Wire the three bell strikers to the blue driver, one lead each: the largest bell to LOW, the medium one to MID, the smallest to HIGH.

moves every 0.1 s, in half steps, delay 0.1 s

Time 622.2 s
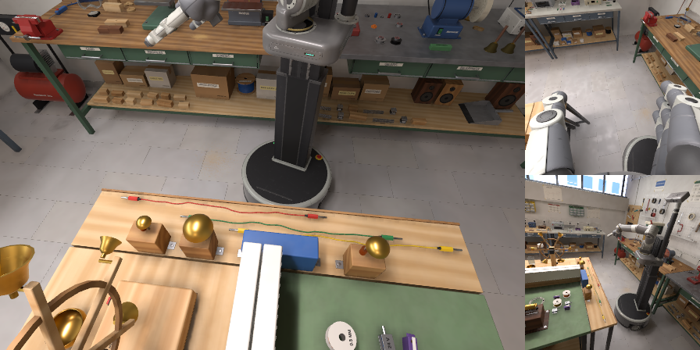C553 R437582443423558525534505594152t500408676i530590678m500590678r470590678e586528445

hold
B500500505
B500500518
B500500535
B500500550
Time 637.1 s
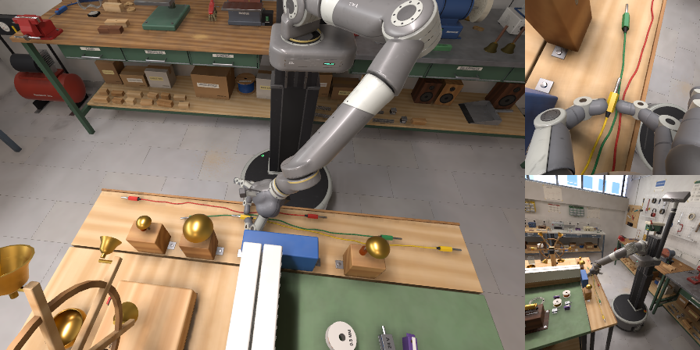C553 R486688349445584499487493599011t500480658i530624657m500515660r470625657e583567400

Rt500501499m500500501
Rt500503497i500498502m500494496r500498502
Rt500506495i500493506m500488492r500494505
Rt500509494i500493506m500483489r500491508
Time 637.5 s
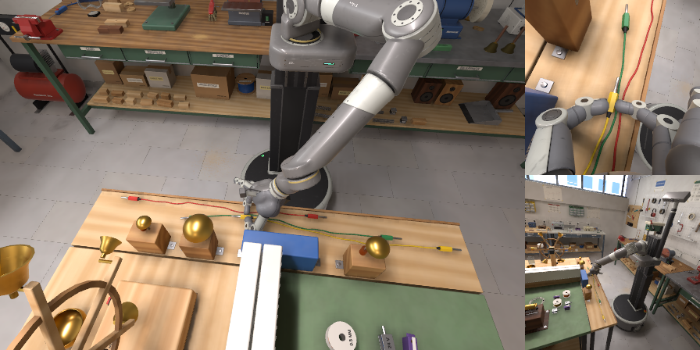C553 R486688349445584499487493599008t500482658i530624657m500513660r470625657e583567400

Ri500492506m500484491r500492507
Rt500511495i500492506m500483491r500492506
Rt500511494i500492506r500492506
R500496500500498500500i500492505m500482490r500494504
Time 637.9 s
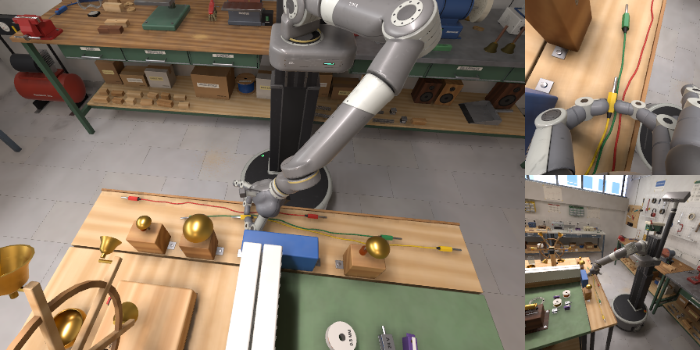C553 R486688349445584499487493599007t500482658i530615665m500512659r470614666e583567400

R504478501502496501500i500492505m500482489
R511460502503492502500t500512493i500492505
R519460500510476507500i500492505
R526470500515464510500
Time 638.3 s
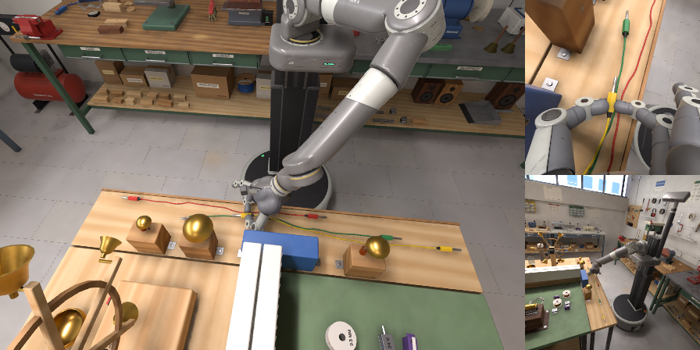C553 R487683350445583498484492598006t500482658i530605671m500512660r470604673e584563401

R529480500517458511500
R528486502518458512500
R526492500518458512500
R526494498517458514500
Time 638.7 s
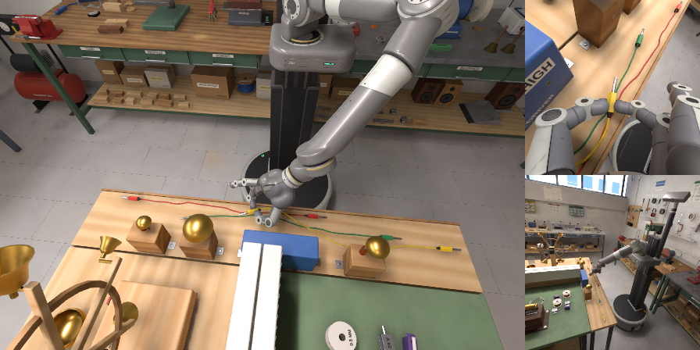C553 R494678350439579489453476585006t500482658i530599675m500512660r470604673e592559408

R524494499516458515500
R523496501518460517500
R523498501518460517500
R523498501518460517500
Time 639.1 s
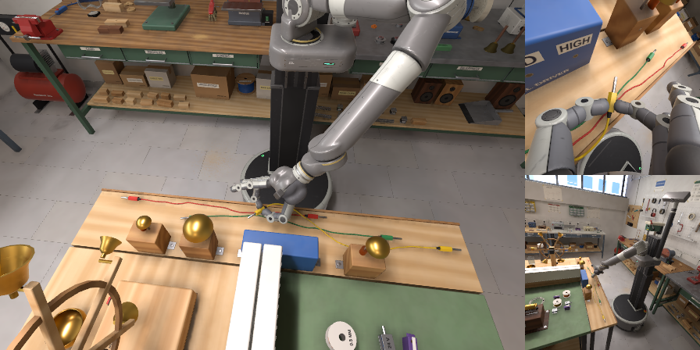C553 R499676349436574481435461565006t500482658i530599675m500512660r470604673e598560413

R526498500518460517500
R526498500517460518500
R526498498516462520500
R526498498516462520500
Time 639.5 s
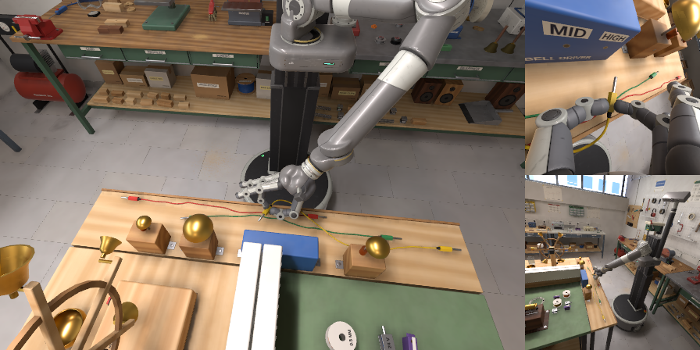C553 R504676349434569470425445536006t500482658i530599675m500512660r470604673e605563419

R529498495516462520500
R530498494516462520500
R530498487516466520500
R528498480512472518500
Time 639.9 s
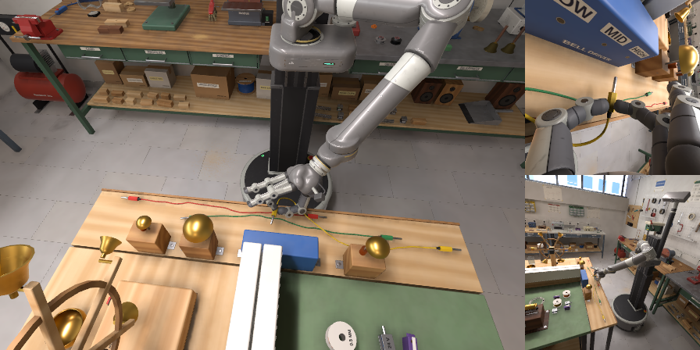C553 R510675348435563458429430507006t500482658i530599675m500512660r470604673e613569427

R519498472507482512500
R507498471
R502500482500498500500
hold
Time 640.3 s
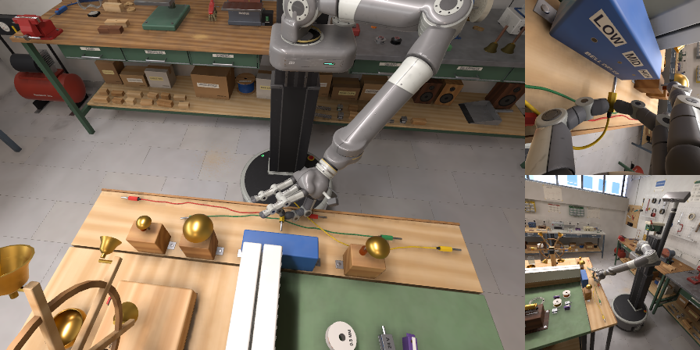C553 R515675342435560453435424492006t500482658i530599675m500512660r470604673e616573430

hold
hold
R499500497
R499498494
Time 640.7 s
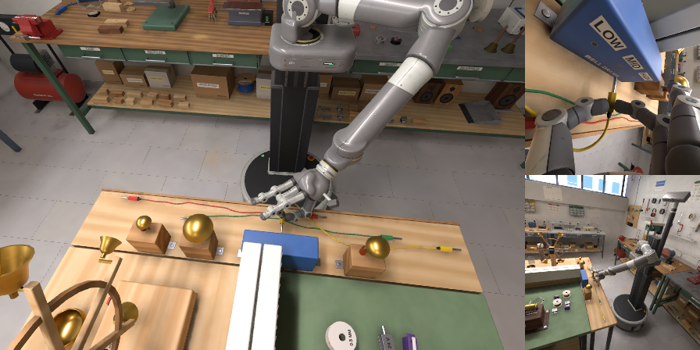C553 R515675342436560453435424492006t500482658i530599675m500512660r470604673e615573430

R498498492497502501500
R497498491
R497498491500502500500
R498498489500504500500
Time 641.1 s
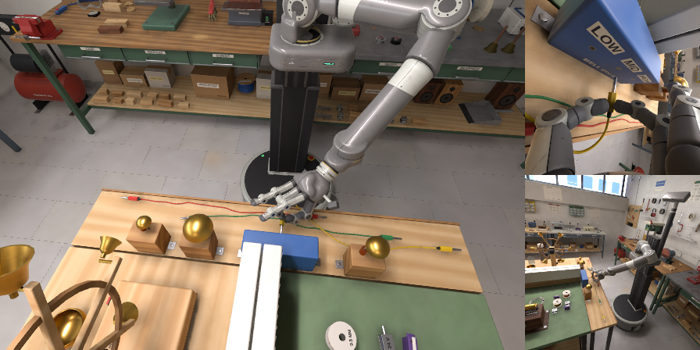C553 R515674340435559453435424494006t500482658i530599675m500512660r470604673e615574429

R499498490
R498498492
R499498490
R498500489
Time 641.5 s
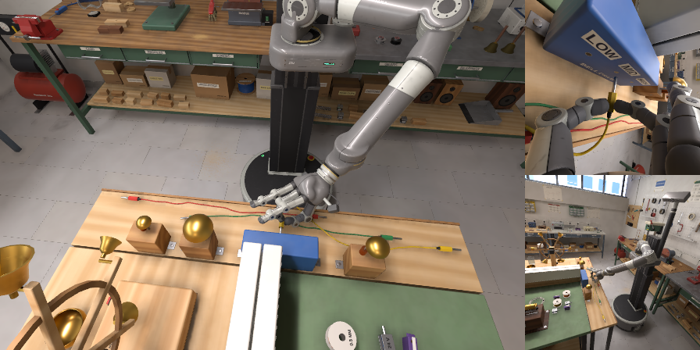C553 R514674338434559454435424495006t500482658i530599675m500512660r470604673e614574428

R498500489
R498500489
R498500489
R498500489
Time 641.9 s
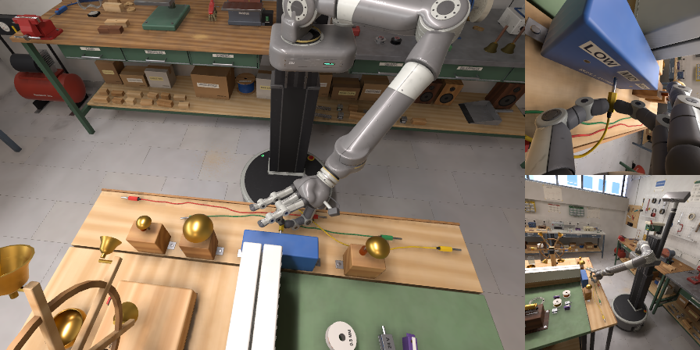C553 R514674335434559454435424495006t500482658i530599675m500512660r470604673e613575426

R499500490
R498502496
R496502499
R496504499
